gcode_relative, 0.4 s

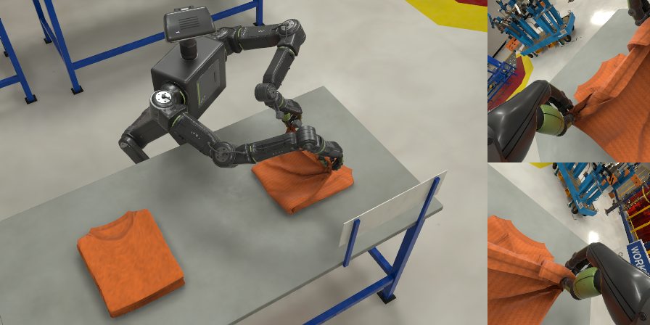R 662 -72 186, 6 -3 -100, 58 82 1, 3, tips 16 41 122, 22 59 125, 3 59 124, -13 54 122, -28 56 110. L 456 37 183, -1 0 -100, -68 -74 0, 0, tips 16 -44 122, 21 -57 125, 4 -55 124, -12 -53 121, -27 -54 109. Base. Camera 1040 -1323 1721, -33 55 -77, 87 49 -1

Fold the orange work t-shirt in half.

T1 G91 G1 X-0.6 Y-1.3 Z0.3 A0.0 B0.0 C0.0 S0.0
T2 G91 G1 X-0.6 Y-1.2 Z0.3
M100 (base) 12.3 19.8 0.0
